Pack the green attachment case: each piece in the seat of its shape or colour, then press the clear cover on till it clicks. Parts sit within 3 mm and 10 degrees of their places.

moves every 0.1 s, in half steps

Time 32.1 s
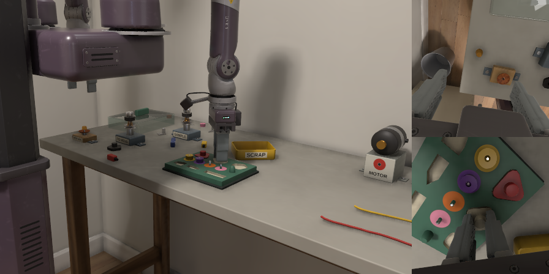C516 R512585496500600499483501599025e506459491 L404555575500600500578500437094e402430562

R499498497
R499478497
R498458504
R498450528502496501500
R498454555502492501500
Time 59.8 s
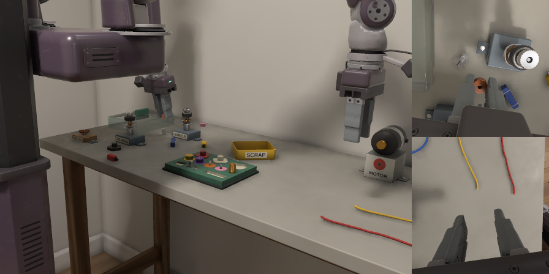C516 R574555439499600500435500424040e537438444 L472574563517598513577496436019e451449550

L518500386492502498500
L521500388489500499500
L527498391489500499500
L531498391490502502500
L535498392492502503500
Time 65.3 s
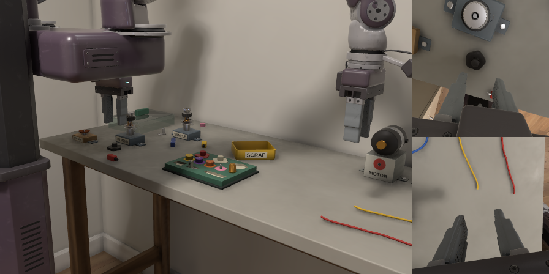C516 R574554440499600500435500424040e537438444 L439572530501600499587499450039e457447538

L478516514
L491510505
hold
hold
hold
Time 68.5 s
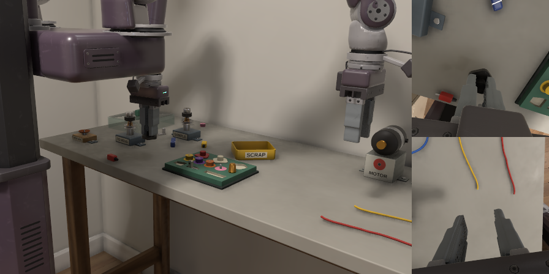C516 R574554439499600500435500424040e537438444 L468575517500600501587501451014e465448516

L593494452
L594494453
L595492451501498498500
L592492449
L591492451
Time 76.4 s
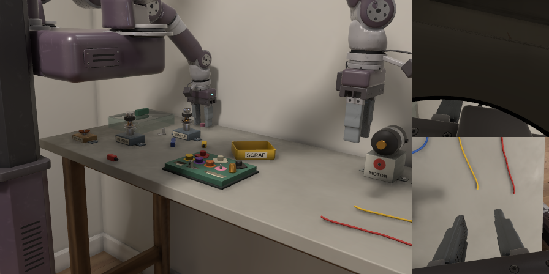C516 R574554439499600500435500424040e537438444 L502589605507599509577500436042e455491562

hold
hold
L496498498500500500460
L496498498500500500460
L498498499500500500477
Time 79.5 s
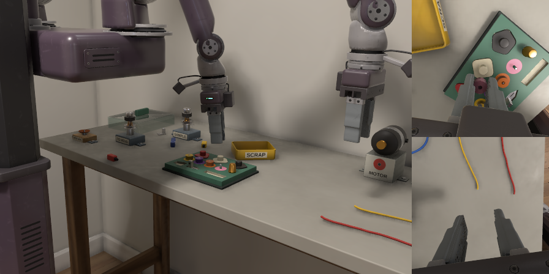C516 R574554439499600500435500424040e537438444 L512574496511599498473501404019e470456501

L505508418498514499500
L503516444498508499500
L501518467
L500516487
L499510497
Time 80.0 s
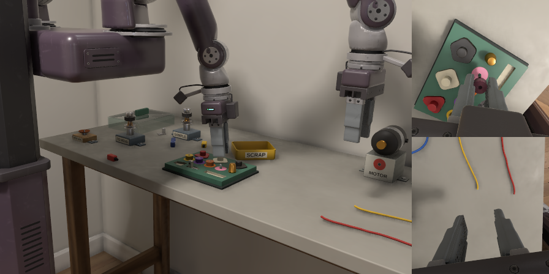C516 R574554439499600500435500424040e537438444 L513577483511599496466500406019e471461493

L497506501
hold
hold
hold
L498508499
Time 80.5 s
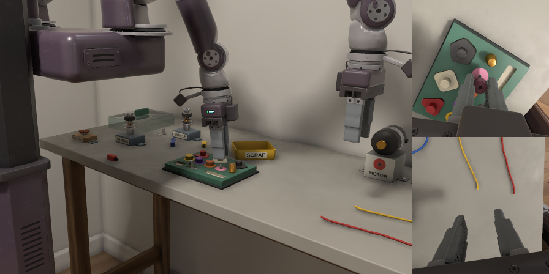C516 R574554439499600500435500424040e537438444 L513579483511599496466500406019e471462493

L498518499
L498518499
L498514499
hold
L497502501
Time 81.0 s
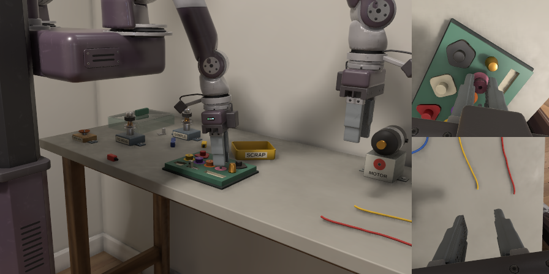C516 R574554439499600500435500424040e537438444 L513582483511599496466500406019e472466493

hold
hold
L496504500
L496510500
L498510499
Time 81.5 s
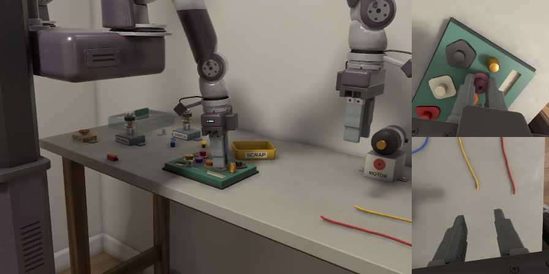C516 R574554439499600500435500424040e537438444 L513584483511599496466500406019e472467493

L498508499500500500510
L498502499500500500508
hold
L497498501
L497496501
L497480501
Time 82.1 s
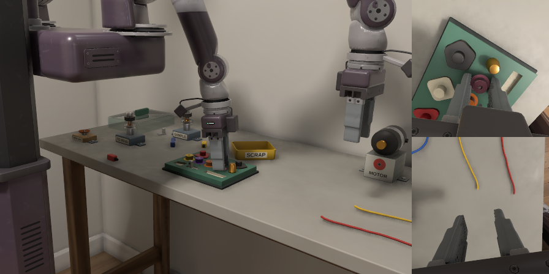C516 R574554439499600500435500424040e537438444 L513585483511599496466500406027e472468493

L496460505
L488450521501506498500
L474452543502514501504
L462462568504530502500
L453472586505546503500
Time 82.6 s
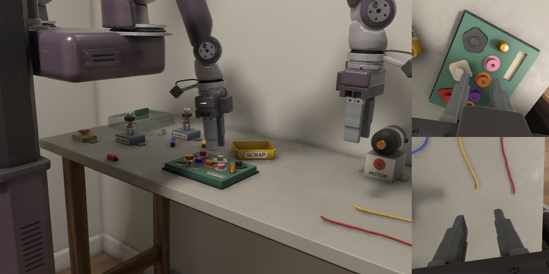C516 R574554439499600500435500424040e537438444 L509574491511599496456501410031e470456499

L448482597507556504500
L447488599508560506504
L446492598506562505500
L446494598506562505500
L445494600506562505500
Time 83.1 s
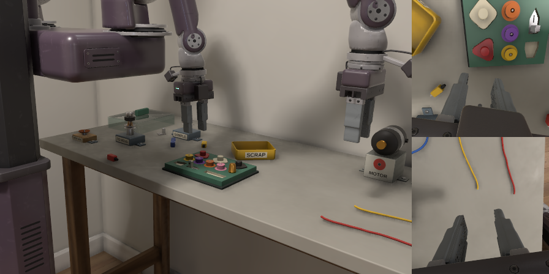C516 R574555439499600500435500424040e537438444 L495571517506600497416503446035e466449516

L446494601506560505500
L447496599505560504500
L446500596504558506500
L454506585502544505500
L464512569503528504500
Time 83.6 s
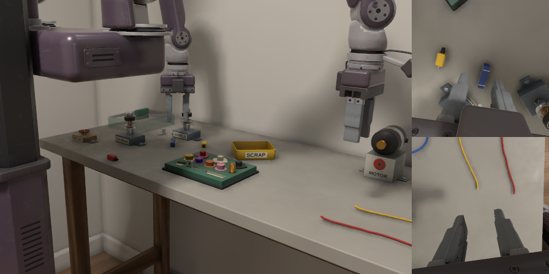C516 R574554440499600500435500424040e537438444 L482571542500600499400500493035e461448535

L476514544502514501500
L488514521
hold
L496502500
hold
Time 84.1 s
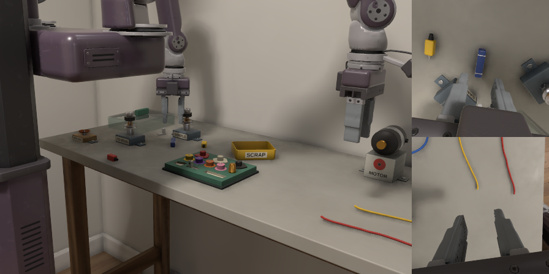C516 R574555439499600500435500424040e537438444 L479574548500600499400500500035e460450539

hold
L499512497500498500500
L499528493500496500500
L500542491
L499550493501496498500
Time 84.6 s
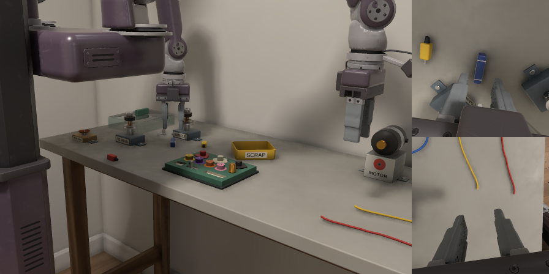C516 R574554439499600500435500424040e537438444 L479579547500600499400499498035e462455539

L498546495
L496534498
L496522500
L497514501
hold
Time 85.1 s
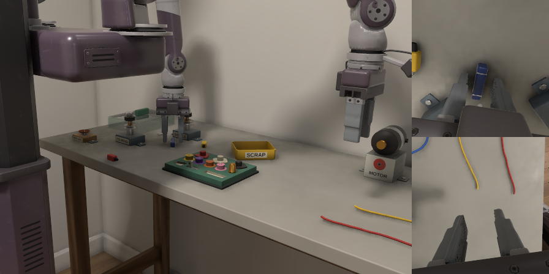C516 R574554439499600500435500424040e537438444 L479588546500600500400500496035e464463540

L498500499
L498498499500500500465
hold
hold
hold
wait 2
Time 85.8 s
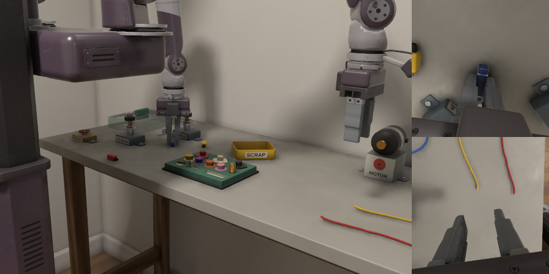C516 R574554439499600500435500424040e537438444 L480588546500600500400500496013e464463540

L498480499
L500460491
L510450465500494500500
L522452437500486500500
L531460417500476500500
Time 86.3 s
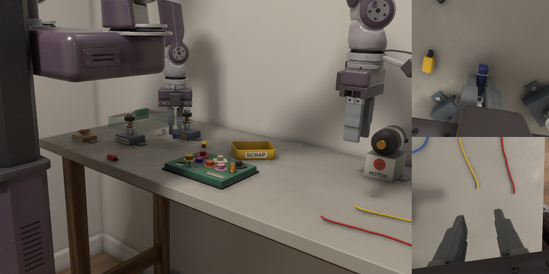C516 R574554440499600500435500424040e537438444 L482579539500600500400500491013e464455533

L535472406500466500500
L536484399500462500500
L538488399498462499500
L537490400498462499500
L538490399498462499500
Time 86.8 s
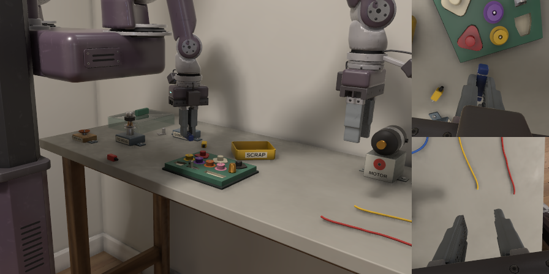C516 R574554439499600500435500424040e537438444 L493575514500600501408500460013e467452512

L538490399498462499500
L537492398498462499500
L537492398499462497500
L536494399499462497500
L535500406498468499500
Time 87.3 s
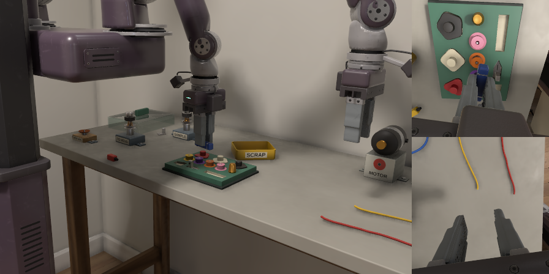C516 R574554439499600500435500424040e537438444 L503572487501600501428501431013e468455494

L530506417498476499500
L522512442
L512518466498496499500
L503518486498498499500
L500514496
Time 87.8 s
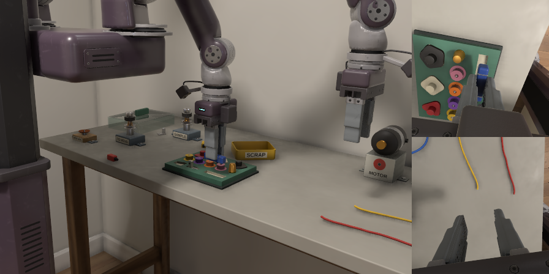C516 R574554439499600500435500424040e537438444 L509576473501600500436501423013e469463486

hold
hold
hold
L497512501
L497524501
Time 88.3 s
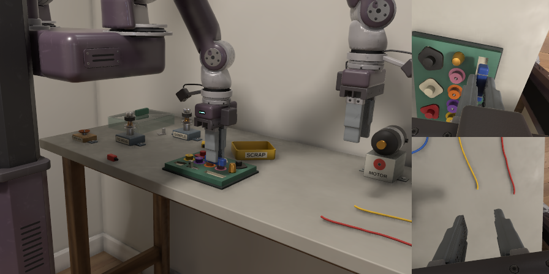C516 R574554439499600500435500424040e537438444 L509578473501600500436501423013e469464486

L497528501
L498526499
L498520499
L496514500
hold
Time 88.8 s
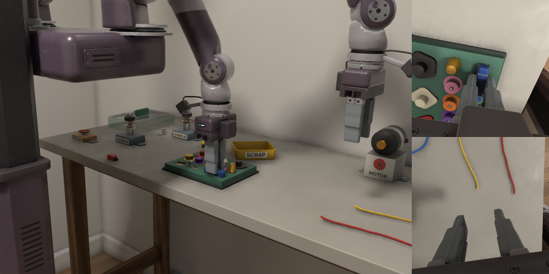C516 R574554439499600500435500424040e537438444 L509585473501600500436501423013e470470486

L498500499
hold
hold
L497500501
L497502501500500500510
L497502501500500500508
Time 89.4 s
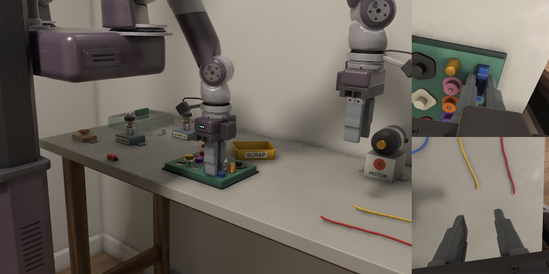C516 R574554439499600500435500424040e537438444 L509585473501600500436501423023e470471486

hold
hold
L498494499
L498478499
L496462505
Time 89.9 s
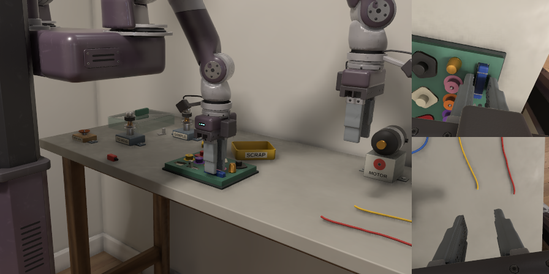C516 R574555439499600500435500424040e537438444 L509584473501600500436501423021e470470486

L489450522500502500500
L481448544500504500503
L471456568500506500500
L464466587500510500500
L462476597499514502500
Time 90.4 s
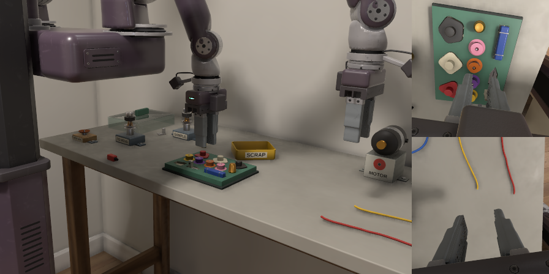C516 R574554439499600500435500424040e537438444 L503572489502600499432501427024e468455495

L461480599501518503504
L460484601502518501500
Re501502498 L460486601502518501500e499472566
L460488601502518501500
L460488601502518501503
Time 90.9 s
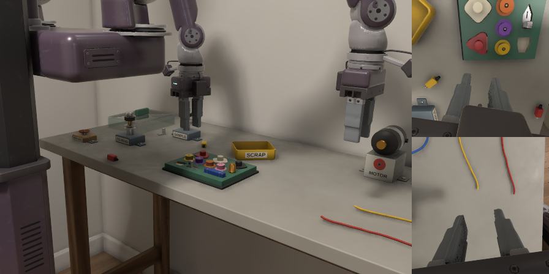C516 R574554439499600500435500424040e537438444 L493568516501600499421501439031e466447513

L461486599502518501500
L461486599502518501500
L463486600502518501500
L460488601501518503500
L460488601502518501500
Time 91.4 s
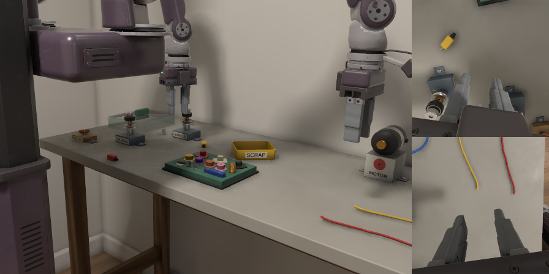C516 R574554439499600500435500424040e537438444 L482565542500600499412500453031e460442532

L462488601500516500500
L462492601500516500500
L462498601502518501500
L462508601502518501500
L463520593502514501500
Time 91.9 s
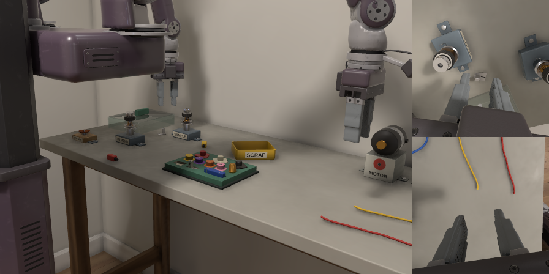C516 R574554439499600500435500424040e537438444 L472565568500600499406500467031e451443550

L471536573502510501500
L480544550
L488536525
L493524510
hold
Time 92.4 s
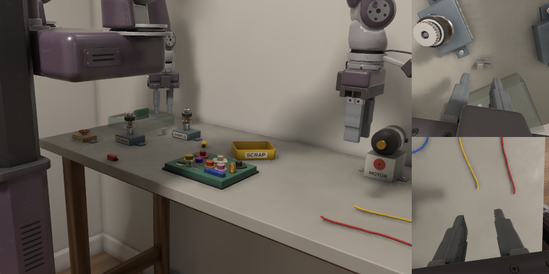C516 R574555439499600500435500424040e537438444 L469574578499600499405499470031e449452559

L497502501
L498500499
hold
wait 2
L499510497
L499526493500496500500
